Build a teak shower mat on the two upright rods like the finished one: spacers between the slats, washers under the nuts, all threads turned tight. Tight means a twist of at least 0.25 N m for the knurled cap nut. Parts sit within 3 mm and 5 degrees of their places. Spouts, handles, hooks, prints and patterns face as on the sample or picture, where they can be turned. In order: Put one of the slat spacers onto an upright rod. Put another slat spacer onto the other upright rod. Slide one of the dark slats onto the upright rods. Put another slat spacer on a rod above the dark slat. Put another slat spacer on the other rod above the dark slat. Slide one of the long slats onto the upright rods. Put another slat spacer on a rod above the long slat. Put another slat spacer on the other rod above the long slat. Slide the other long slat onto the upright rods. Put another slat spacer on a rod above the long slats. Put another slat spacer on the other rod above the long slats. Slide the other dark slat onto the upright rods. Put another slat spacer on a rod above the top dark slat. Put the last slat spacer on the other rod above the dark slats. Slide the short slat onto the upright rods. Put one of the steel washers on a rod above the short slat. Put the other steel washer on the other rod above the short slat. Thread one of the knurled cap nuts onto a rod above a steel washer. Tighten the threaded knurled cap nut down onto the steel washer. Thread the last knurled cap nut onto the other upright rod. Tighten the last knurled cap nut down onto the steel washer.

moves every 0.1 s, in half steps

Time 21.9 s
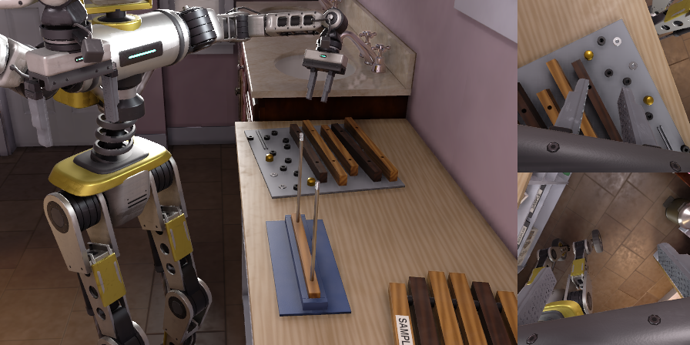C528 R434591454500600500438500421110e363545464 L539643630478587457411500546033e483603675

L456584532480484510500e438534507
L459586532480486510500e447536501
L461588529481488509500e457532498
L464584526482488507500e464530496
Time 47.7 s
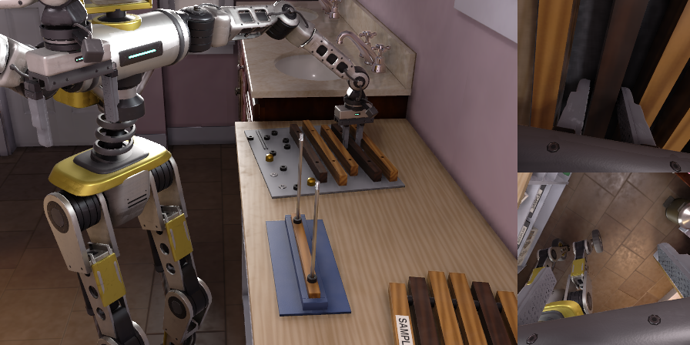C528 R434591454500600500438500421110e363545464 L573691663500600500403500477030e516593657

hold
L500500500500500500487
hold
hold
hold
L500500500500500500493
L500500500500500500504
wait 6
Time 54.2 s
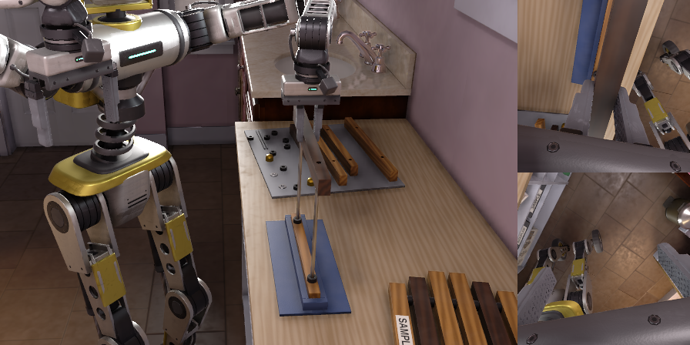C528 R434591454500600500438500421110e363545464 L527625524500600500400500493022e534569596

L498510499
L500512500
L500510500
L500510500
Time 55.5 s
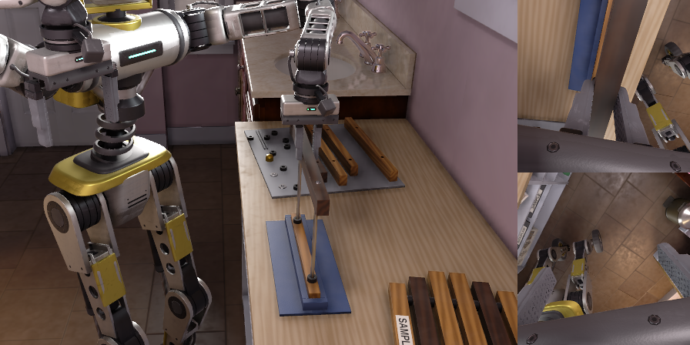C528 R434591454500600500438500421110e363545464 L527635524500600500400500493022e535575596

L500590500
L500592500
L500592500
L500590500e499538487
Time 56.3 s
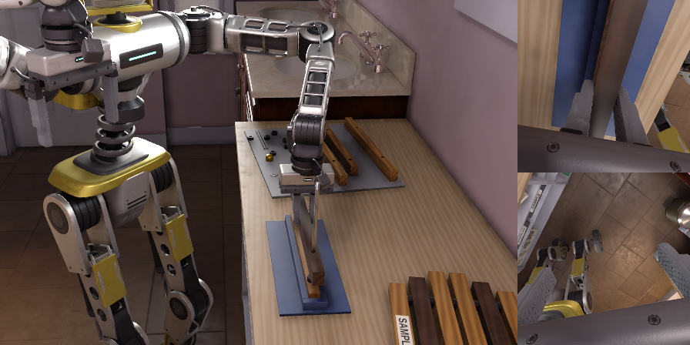C528 R434591454500600500438500421110e363546465 L527675524500600500400500493022e535593590

L500536500
L500522500
L500510500
hold
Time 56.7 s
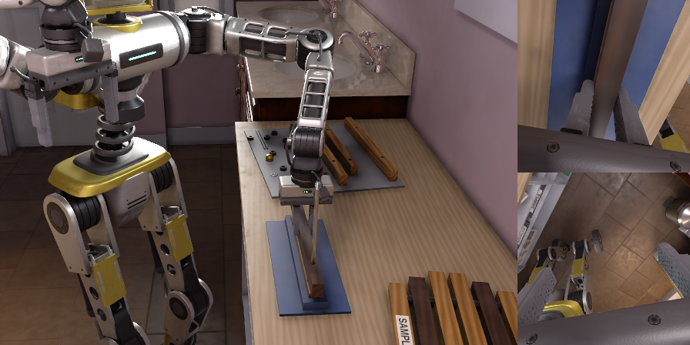C528 R434591454500600500438500421110e363546465 L527681524500600500400500493022e534596589

hold
L499502502500500500512
hold
hold
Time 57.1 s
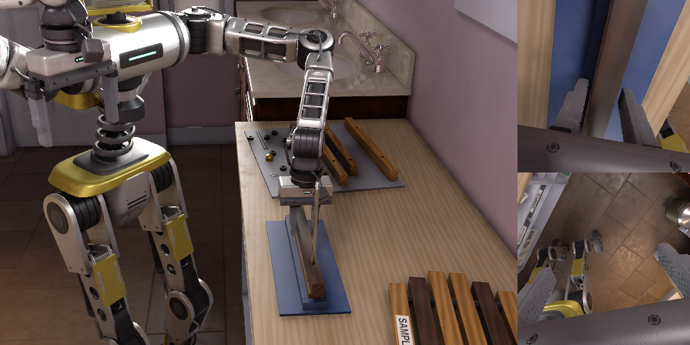C528 R434591454500600500438500421110e363546465 L527681525500600500400500493034e534596589

hold
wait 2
L501482498500500500497
L501460498
L504434498498502499500
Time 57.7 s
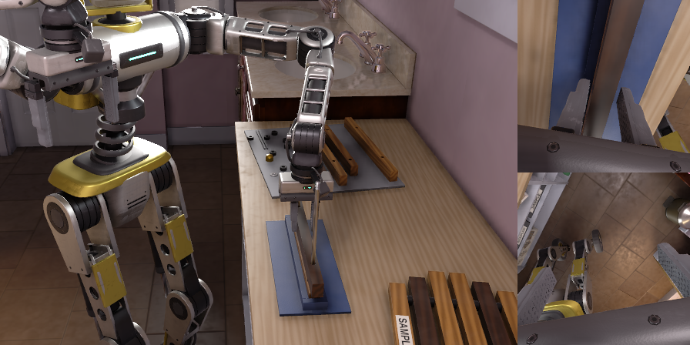C528 R434591454500600500438500421110e363546465 L527677524500600500400500493031e535594590

L510416497497506500500
L525406489494514501500
L538406486490520500500
L544406490487524501500e502460534
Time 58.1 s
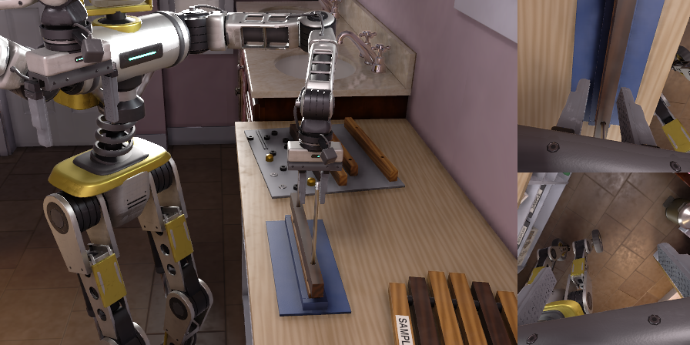C528 R434591454500600500438500421110e363546465 L532658522500600495400500502031e536585595

L547410500483528503500e502464544
L543426516480528503500
L534446535476526505500
L520470557475526507500
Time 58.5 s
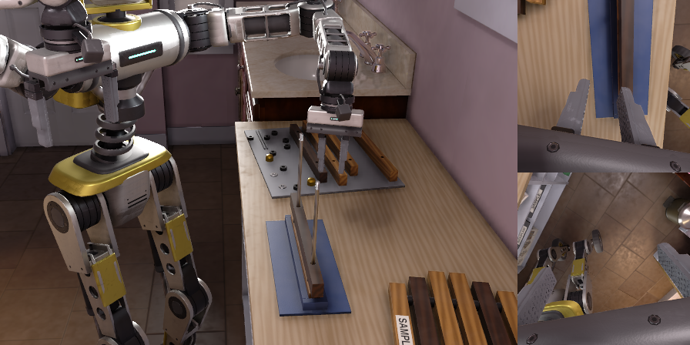C528 R434591454500600500438500421110e363545464 L541641526495598481403500522031e536580608

L510494577474524508500
L499518589474518508500
L491534590477512508500
L484544590481510509500
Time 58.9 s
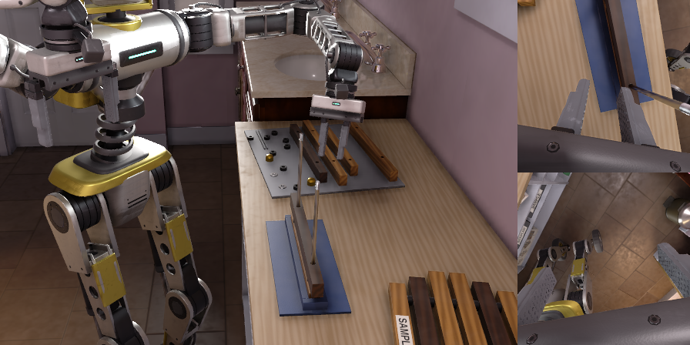C528 R434591454500600500438500421110e363545464 L541644544487592464407500536031e531586633

L482550589484508508500
L482554586484506508500
L480556585484504508500
L478556583485504507500
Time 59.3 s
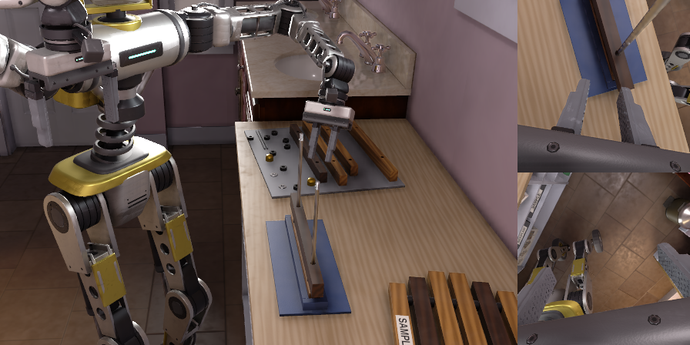C528 R434591454500600500438500421110e363545464 L537655563480586453408500540031e520590652

L478556583485504507500
L478554583485504507500
L480554585485506507500
L480554582485506507500
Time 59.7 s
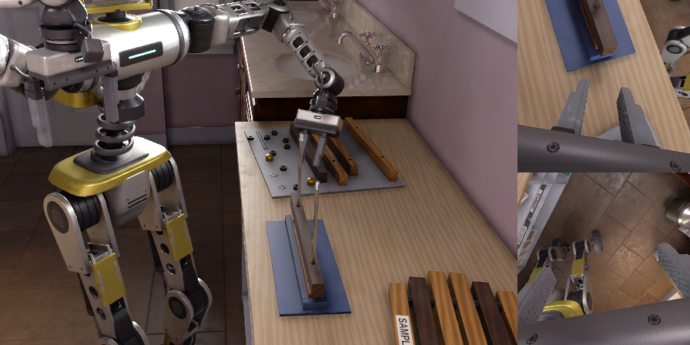C528 R434591454500600500438500421110e363545464 L532667581474579445410500543031e509590663

L481552580487504508500
L483544570488504506500
L487536555489504505500
L490526537
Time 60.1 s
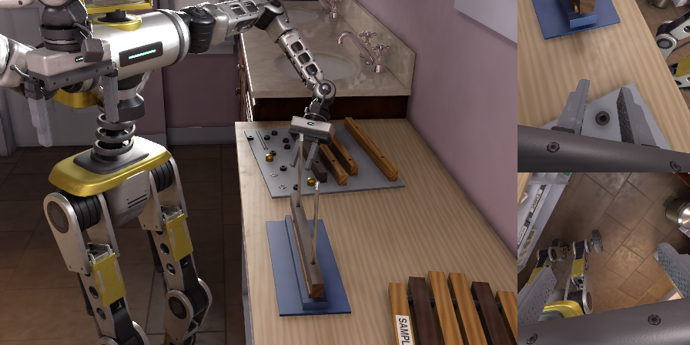C528 R434591454500600500438500421110e363545464 L528677596469572438411500545031e505589666

L495516524496502502500
L496508512
L498504506
hold
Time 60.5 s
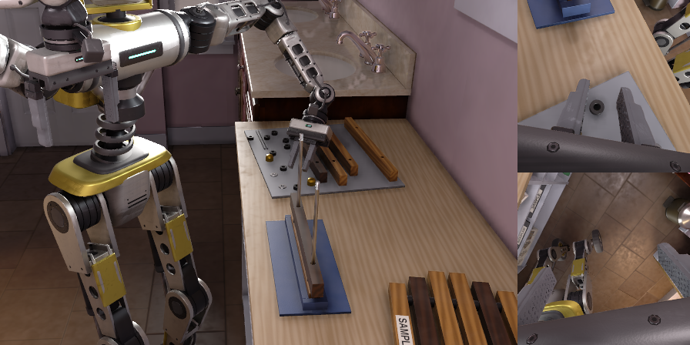C528 R434591454500600500438500421110e363545464 L527679600468571437411500546031e505589666

hold
hold
L500518500
L500538500
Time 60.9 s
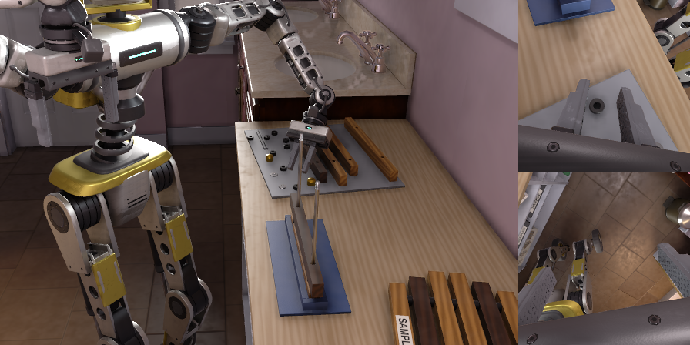C528 R434591454500600500438500421110e363545464 L527682600468571437411500546031e506589665

L500550500
L500552500
L500542500
L500528500
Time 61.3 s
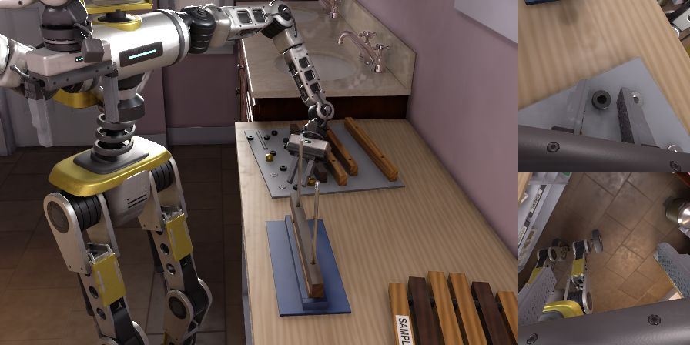C528 R434591454500600500438500421110e363545464 L527691600467571437411500546031e512593660

L500514500
L500506500
L500502500
hold
hold
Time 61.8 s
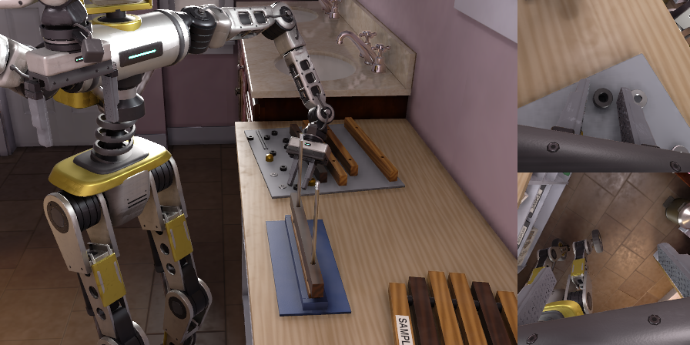C528 R434591454500600500438500421110e363545464 L528693600468571437411500546031e513594659

L500500500500500500483
hold
hold
hold
L500500500500500500493
L500500500500500500504
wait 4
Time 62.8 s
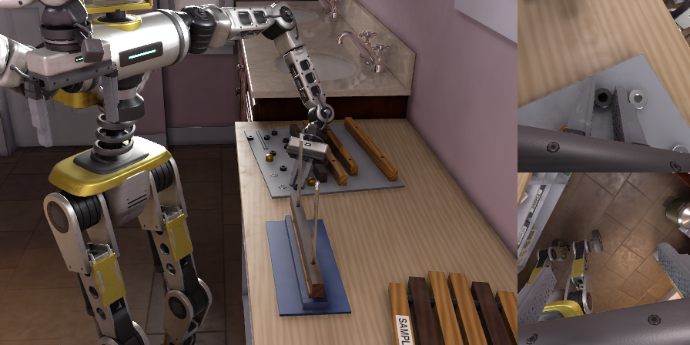C528 R434591454500600500438500421110e363545464 L528693600468571437411500546019e513594659

L500480500
L498456499
L499430492
L500412480
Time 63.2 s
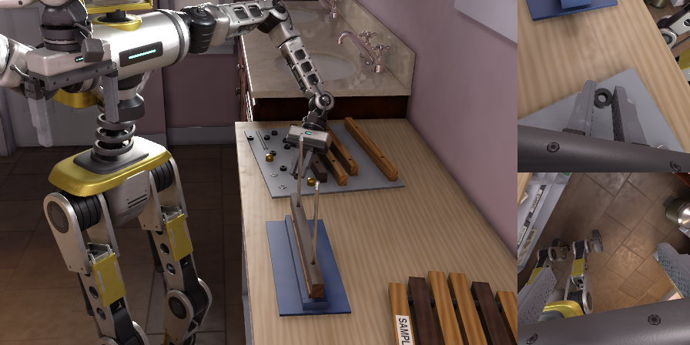C528 R434591454500600500438500421110e363545464 L527682599468571437411500546019e508590663

L501408461
L501410441499498502500
L501414431499496502500
L500416426500496500500
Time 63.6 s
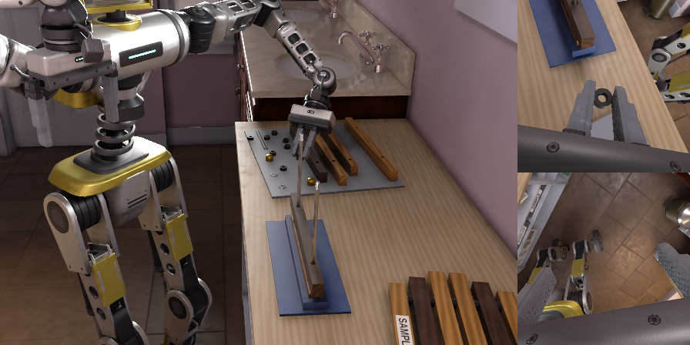C528 R434591454500600500438500421110e363545464 L528662586469571437410500544019e503587667

L500418426500496500500
L500418426
L500418426499496502500
L501416424
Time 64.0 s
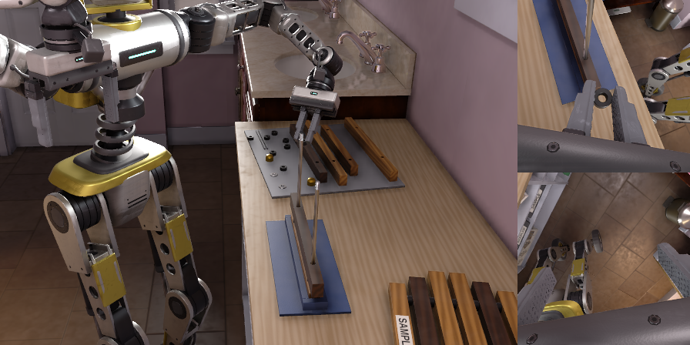C528 R434591454500600500438500421110e363545464 L528644570471571436409500542019e506587665

L502418427499496502500
L502422430500496500500
L499432437500496500500
L499444447
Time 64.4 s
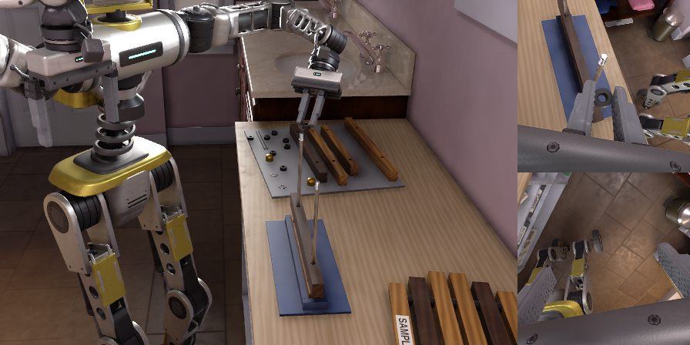C528 R434591454500600500438500421110e363545464 L528628555472571435408500540019e514589658

L500460466
Re500500500 L501474478e513492485
L501488488
L502494494
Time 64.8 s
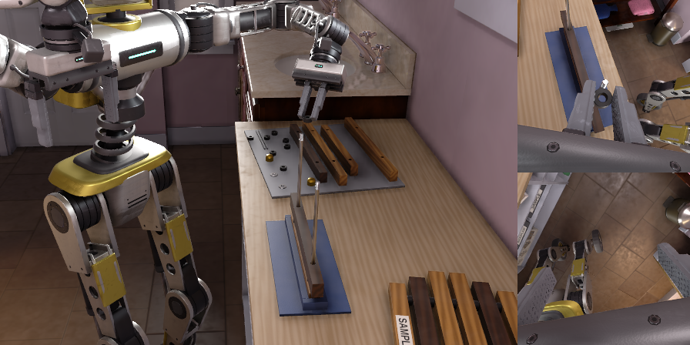C528 R434591454500600500438500421110e363545464 L528623551472571435408500539019e518588654

hold
hold
L499500502500498500500
hold
L500500500
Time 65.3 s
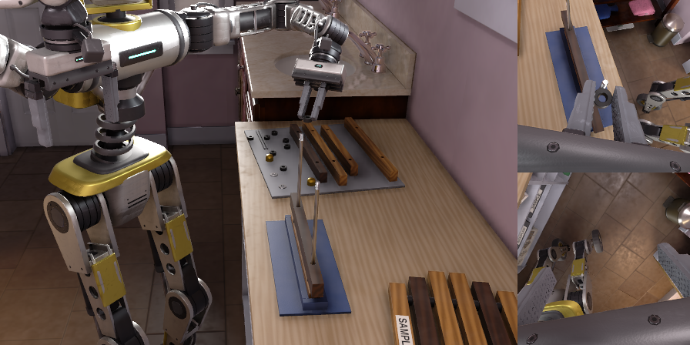C528 R434591454500600500438500421110e363545464 L528623551473571435408500539019e518588654

L500502497
L491508486
L485514474
L483516473
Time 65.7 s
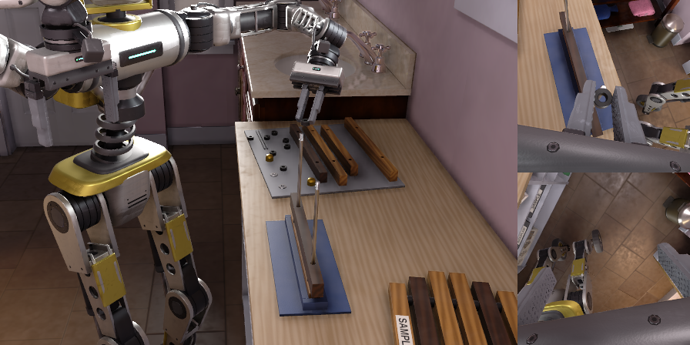C528 R434591454500600500438500421110e363545464 L526625548473571435408500539019e520588652

L487516478
L492514487
L498514496
L500514500
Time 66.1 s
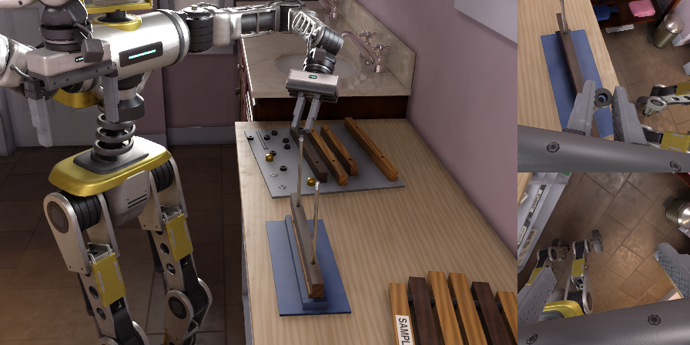C528 R434591454500600500438500421110e363545464 L525628545473571435408500539019e521589650

L500518500
L500534500
L500552500
L500572500
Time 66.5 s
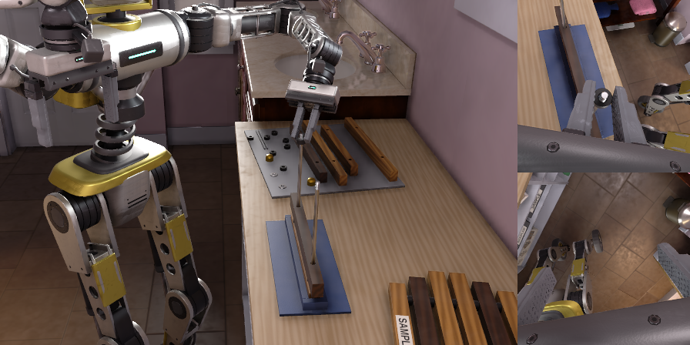C528 R434591454500600500438500421110e363545464 L524634545473571435408500539019e521590650

L500586500
L500592500
L500592500
L499592502
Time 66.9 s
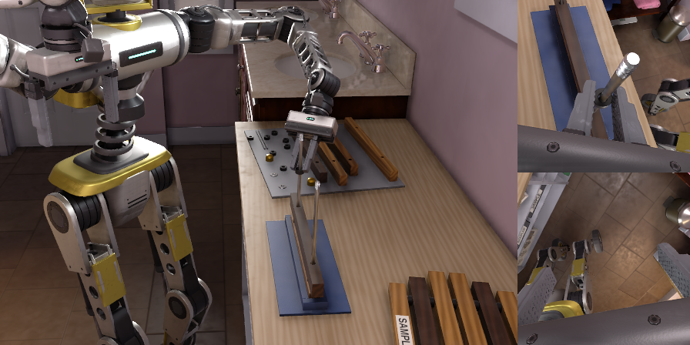C528 R434591454500600500438500421110e363545464 L524655545472571435408500539019e523595648

L502588501e511522478
L502574501e510518480
L500558500
L499542502
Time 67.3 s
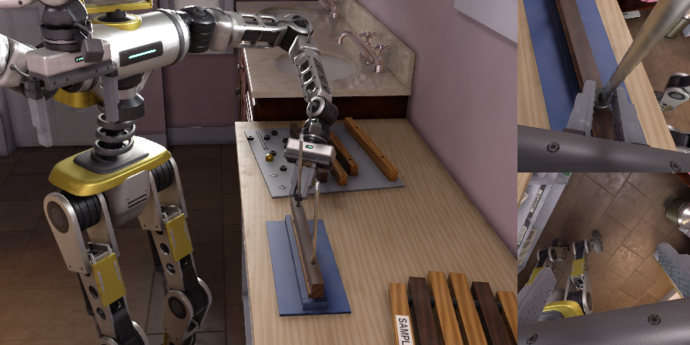C528 R434591454500600500438500421110e363545464 L525671545472571435408500539019e525600643

L500526500
L500512500
hold
hold
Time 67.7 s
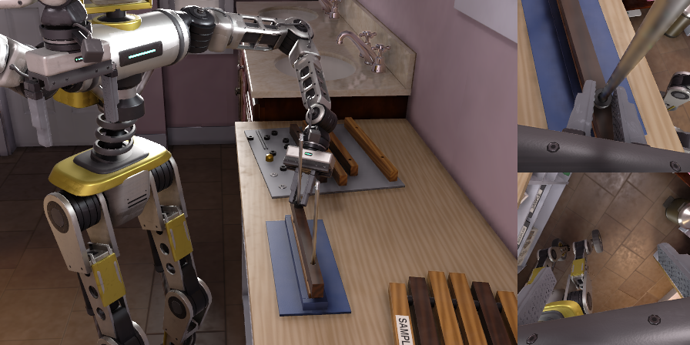C528 R434591454500600500438500421110e363545464 L524674545473571435408500539019e525601642

L502502501500500500515
hold
L500502500
hold
hold
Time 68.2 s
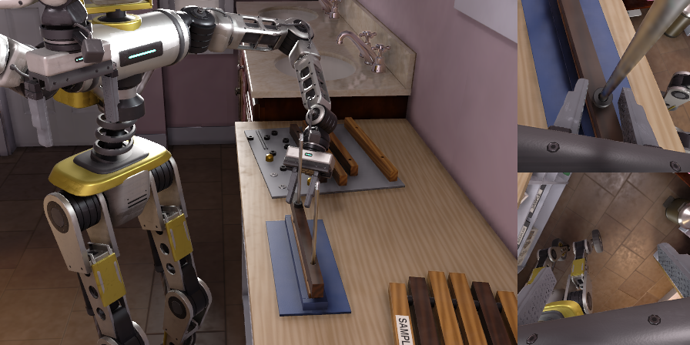C528 R434591454500600500438500421110e363545464 L525675545473571435408500539034e525601642

hold
L507488515
L514478535
L517474562
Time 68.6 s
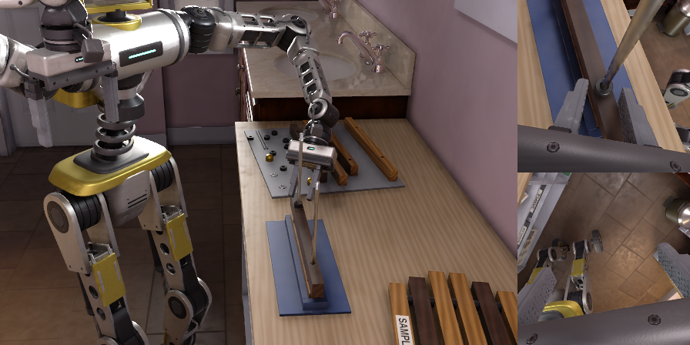C528 R434591454500600500438500421110e363545464 L526672548473571435408500538034e523600646

L513478584500498500500
L502492598500496500500
L492506606500494500500
L488514608502492501500
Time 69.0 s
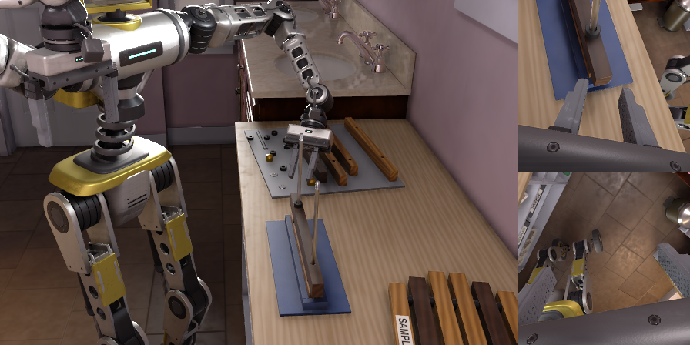C528 R434591454500600500438500421110e363545464 L527670569475571434407501536034e513592659

L488516608500492503500
L488518608499492502500
L487518609500494500500e448470536
L485516608501494498500
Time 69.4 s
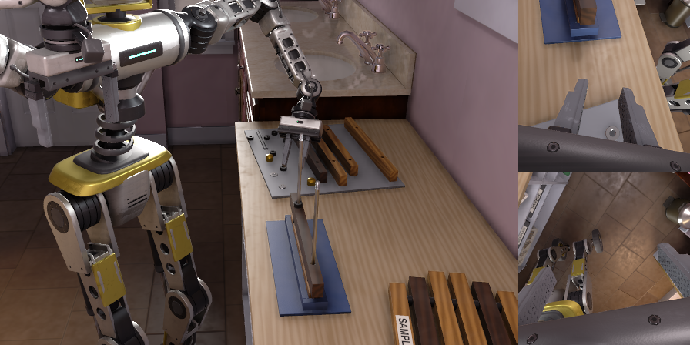C528 R434591454500600500438500421110e363545464 L523674595479571432404500529034e502584668

L489514606500494500500
L489516606500494500500
L489516603500494500500
L488514591500494500500
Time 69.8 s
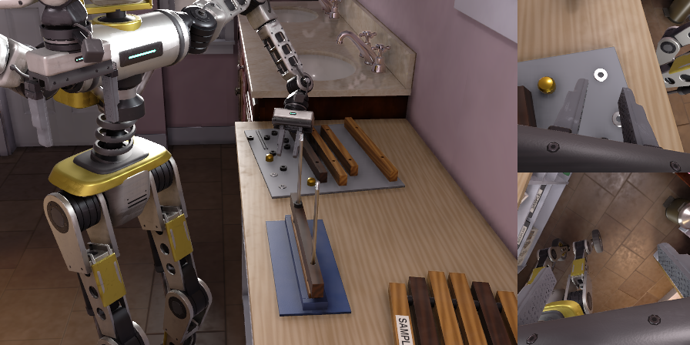C528 R434591454500600500438500421110e363545464 L521677618483571431403500524034e493580673

L491512573500494500500
L495508551
L496504532
L498504516
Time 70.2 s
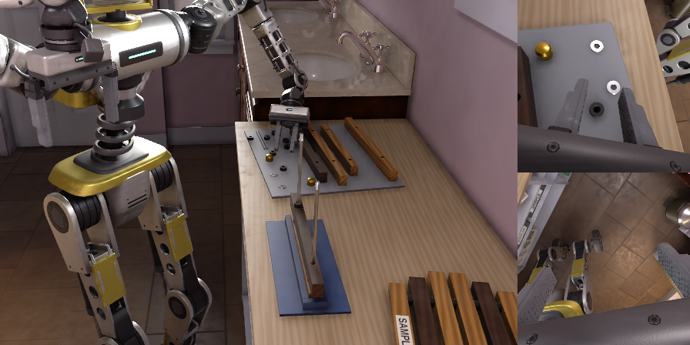C528 R434591454500600500438500421110e363545464 L519679628484571431403500522034e490580674

L500502507
hold
hold
L500500500500498500500
hold
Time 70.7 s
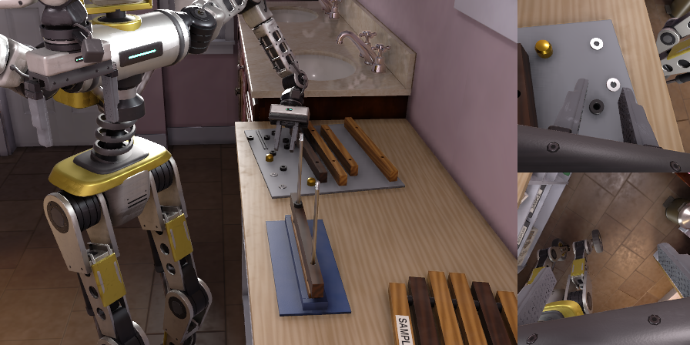C528 R434591454500600500438500421110e363545464 L519679629484571431402500522034e490580674

hold
L500518500
L500538500
L501550498
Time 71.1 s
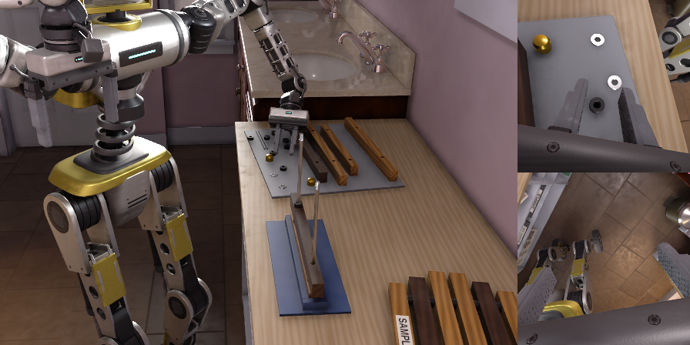C528 R434591454500600500438500421110e363545464 L519683629485570431402500521034e492582673

L500552500
L500542500
L502528501
L500514500e515504489
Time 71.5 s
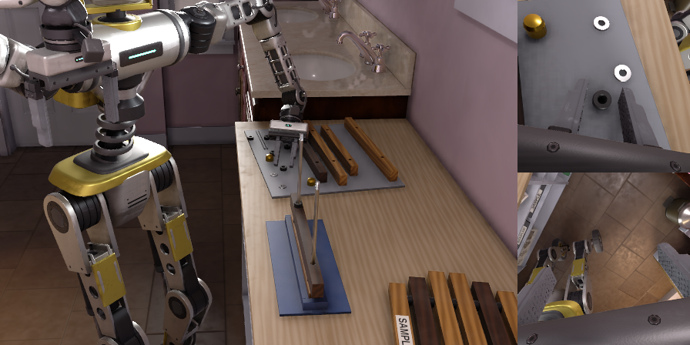C528 R434591454500600500438500421110e363545464 L520692629485570431402500522034e499587670

L500506500e512500494
Le507500498
hold
hold
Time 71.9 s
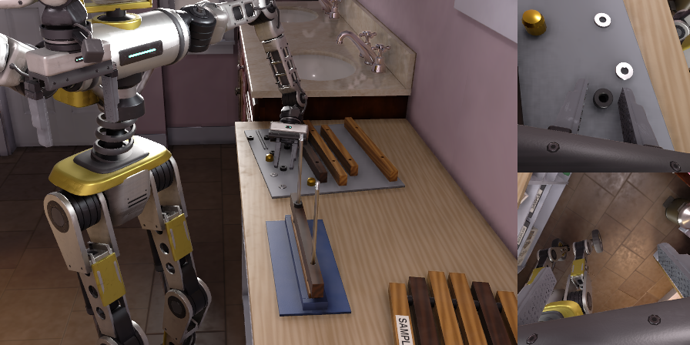C528 R434591454500600500438500421110e363545464 L520693629485570431402500522034e501587669

L498500499500500500480
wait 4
L500500500500500500493
L502500501500500500504
hold
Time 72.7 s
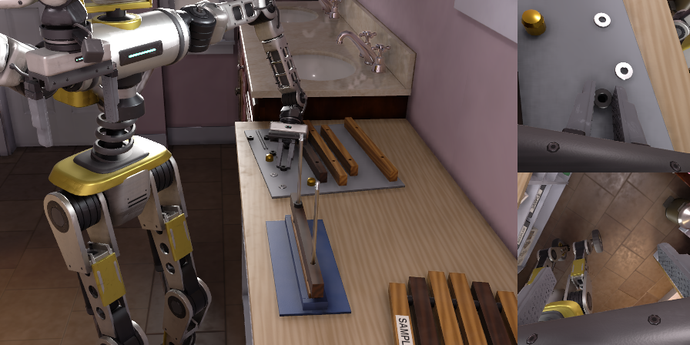C528 R434591454500600500438500421110e363545464 L520693629485570431402500522019e500587669

L500500500
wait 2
L500480500
L501458498
L508434486
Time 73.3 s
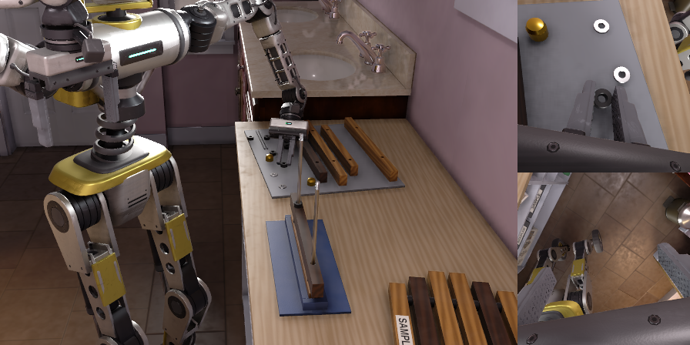C528 R434591454500600500438500421110e363545464 L520688628485571431402500521019e497585671

L518424469500502500500
L537442443
L552466419
L560482408499502502500
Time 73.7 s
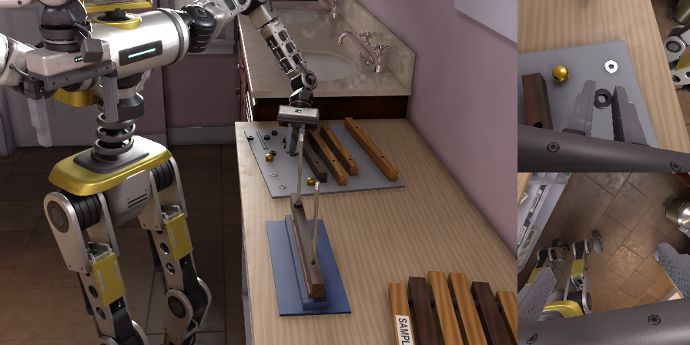C528 R434591454500600500438500421110e363545464 L527676617484571431403500523019e495580672

L562486406500502500500
L562486406500502500500
L559484407500502500500
L556482404500502500500
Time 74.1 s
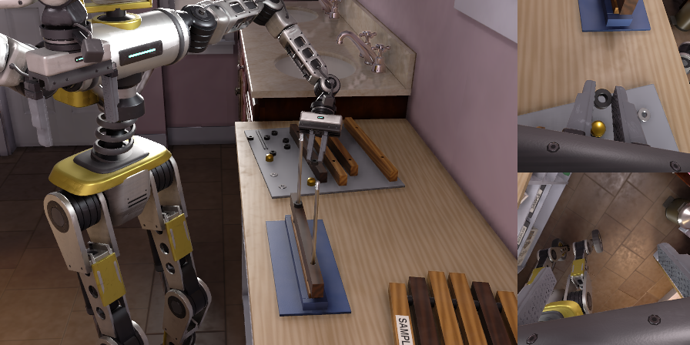C528 R434591454500600500438500421110e363545464 L540673597482571432403499525019e506587666

L551480404501502498500
L545476402501504498500
L539474400498506499500
L532470399498506499500
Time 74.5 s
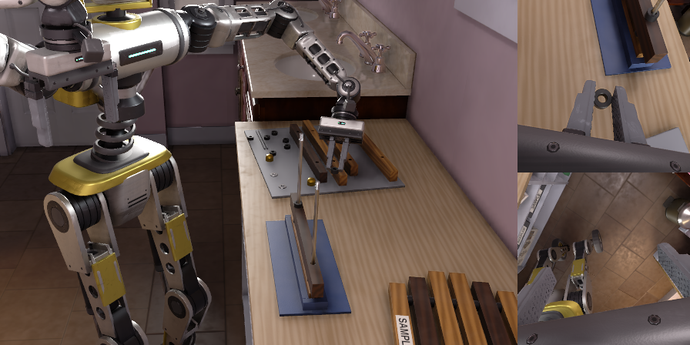C528 R434591454500600500438500421110e363545464 L550668575480571432404500528019e516593656

L526466400500508500500
L517460399500510500500
L510458398500510500500
L503456398500510500500
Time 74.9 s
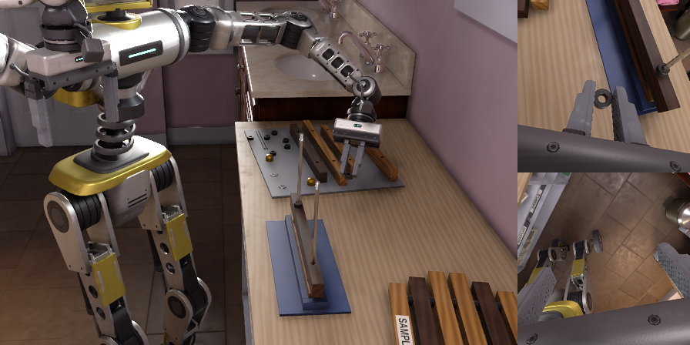C528 R434591454500600500438500421110e363545464 L555659553475571434406500535019e526598643

L495454399500512500500
L485450402500512500500
L478446405498514499500e528488429
L473446408498514499500e524480431
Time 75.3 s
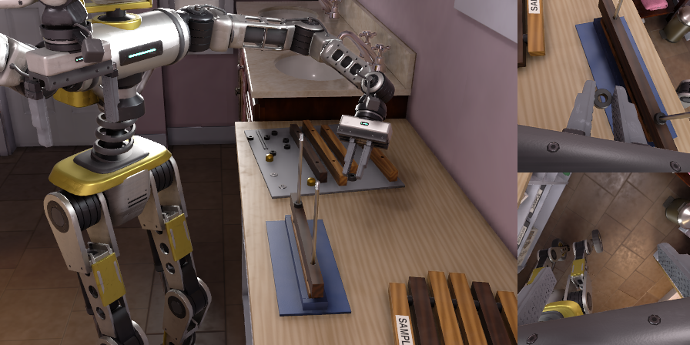C528 R434591454500600500438500421110e363545464 L552649531469571436410500544019e533597627

L466444411500514500500
L461442414500516500500
L457442416500516500500
L456444418500514500500
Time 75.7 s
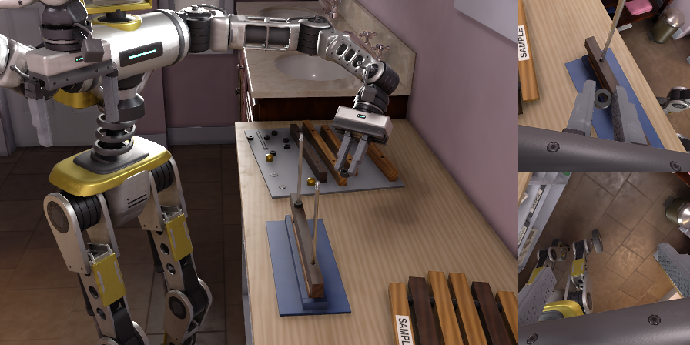C528 R434591454500600500438500421110e363545464 L544636512462571441416500554019e536593611

L455444420498514499500
L459450430498514499500
L467460444500512500500
L478472462500508500500
